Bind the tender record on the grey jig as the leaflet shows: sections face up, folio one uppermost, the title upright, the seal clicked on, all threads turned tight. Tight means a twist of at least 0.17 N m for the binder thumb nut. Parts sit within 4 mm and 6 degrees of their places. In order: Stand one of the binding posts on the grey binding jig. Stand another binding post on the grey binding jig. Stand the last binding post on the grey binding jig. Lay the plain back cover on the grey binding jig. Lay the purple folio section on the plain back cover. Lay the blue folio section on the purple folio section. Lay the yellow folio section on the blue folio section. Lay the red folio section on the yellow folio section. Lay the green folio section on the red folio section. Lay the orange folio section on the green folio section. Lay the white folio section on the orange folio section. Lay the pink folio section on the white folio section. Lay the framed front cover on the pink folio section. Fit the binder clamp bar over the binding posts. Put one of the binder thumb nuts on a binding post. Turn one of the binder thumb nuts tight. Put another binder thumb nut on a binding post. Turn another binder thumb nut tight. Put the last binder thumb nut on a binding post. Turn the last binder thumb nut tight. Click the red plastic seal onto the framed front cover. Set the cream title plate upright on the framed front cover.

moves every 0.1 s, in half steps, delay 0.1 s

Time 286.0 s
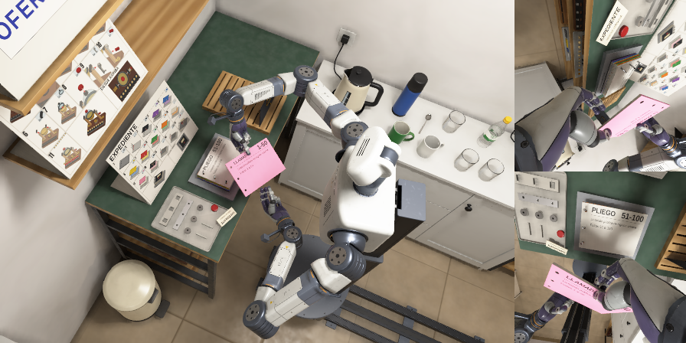C562 R522863457556541428474591532000t514539624i524552625m506553625r489543556l478542551e575830522 L543879426473464589526408470032t515477625i524431626m507430625r490460566l478461559e536863304

L493492529497496506500t500495500i500506500m500505500
L491490530t500495500i500506500m500505500
L492490527t500495500i500507500m500505500
L494492519t500495500i500507500m500505500
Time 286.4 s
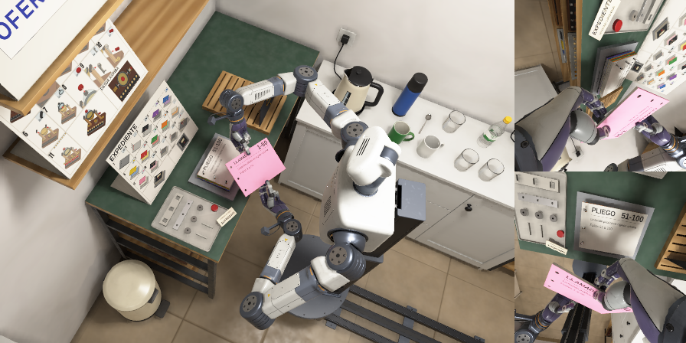C562 R522863458556541428474591532000t514539624i524552625m506553625r489543556l478542551e575830522 L541878432472464589530409472021t515473625i524437626m507436625r490460566l478461559e533864309

L497494511t500495500i500507500m500505500
Lt500495500i500507500m500506500
Lt500495500i500507500m500506500
Lt500495500i500505499m500506500
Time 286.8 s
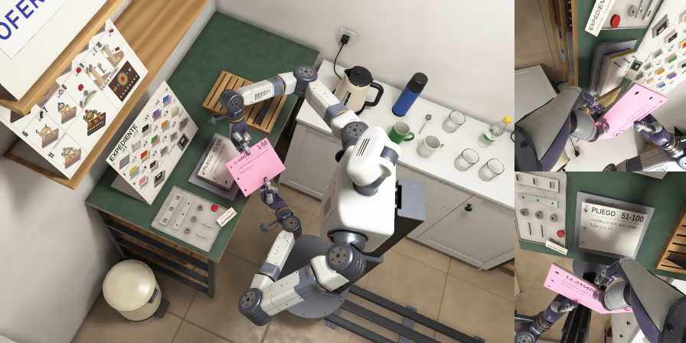C562 R522863457556541428474591532000t514539624i524552625m506553625r489543556l478542551e575830522 L541877434472464589529408472006t515466625i524447626m507443626r490460566l478461559e532864312

Lt500494500m500506500
Lt500491497i499506498m499504498
Lt502475489i496515494m499510493r500500498l501499498
Lt505462478i493522489m498517488r500500497
